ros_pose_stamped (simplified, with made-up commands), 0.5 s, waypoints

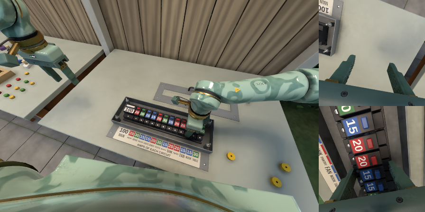R 341 -90 55, -1 -1 -100, 99 -16 -1, 66. L 388 407 211, -1 0 -100, 7 100 0, 66. Base. Head 9 56. Camera 140 11 490, 55 9 -83, 15 -99 0
right_pose: {position: {x: 0.3409, y: -0.0903, z: 0.0553}, orientation: {x: 0.762, y: 0.647, z: -0.007, w: 0.000}}
right_gripper: {position: 0.0662}
left_pose: {position: {x: 0.3882, y: 0.4068, z: 0.2112}, orientation: {x: -0.035, y: -0.999, z: 0.000, w: 0.005}}
left_gripper: {position: 0.0662}
base: {forward: 0.0000, left: 0.0000, turn_left: 0.000}
head: {pan: 0.155, tilt: 0.983}

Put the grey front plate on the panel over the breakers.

right_pose: {position: {x: 0.3549, y: -0.1042, z: 0.1209}, orientation: {x: 0.760, y: 0.650, z: -0.005, w: 0.003}}
left_pose: {position: {x: 0.3885, y: 0.4060, z: 0.2116}, orientation: {x: -0.035, y: -0.999, z: 0.000, w: 0.005}}
base: {forward: 0.0000, left: -0.0002, turn_left: 0.001}
head: {pan: 0.152, tilt: 0.982}
